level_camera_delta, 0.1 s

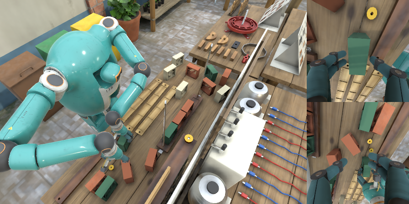R -191 817 289, -1 100 9, -97 -3 26, 50, tips 0 -34 145, 12 33 146, -12 33 146. L -197 950 465, 6 100 7, -93 3 36, 56, tips 0 37 145, 12 -36 147, -12 -35 146. Base. Camera 1049, -2 80 60, 100 3 0

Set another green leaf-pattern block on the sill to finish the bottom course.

R500500500500500500499t500501500i500500500m500500500 L500500500500500500498t500496500i500504500m500504500 B500500500
